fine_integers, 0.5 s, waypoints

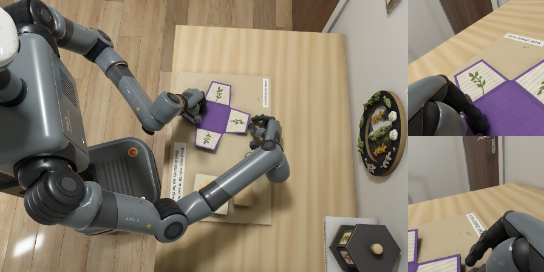R 631 -61 29, -36 59 -72, 82 57 6, 0, tips 16 35 124, 24 56 125, 6 44 75, -13 40 67. L 465 26 27, 17 -23 -96, -60 -79 9, 0, tips 17 -35 124, 24 -57 125, 6 -44 75, -13 -40 66. Base. Camera 349 -399 1181, 9 28 -96, 97 -26 1
63140,-6074,2856,-11027,-21855,-5196,0,1632,3533,12420,2433,5645,12499,560,4367,7504,-1310,4026,6679,46463,2616,2659,28046,-9249,3457,0,1673,-3483,12398,2436,-5675,12494,560,-4370,7473,-1313,-4043,6647,0,0,0

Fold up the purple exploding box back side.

61286,-4939,5237,-11433,-21767,-5110,0,1717,3558,12313,2394,5692,12541,560,4368,7514,-1310,4014,6726,46407,2614,2414,28046,-9250,3379,41,1683,-3612,12324,2434,-5955,12593,560,-4371,7484,-1322,-4060,6682,7,0,2
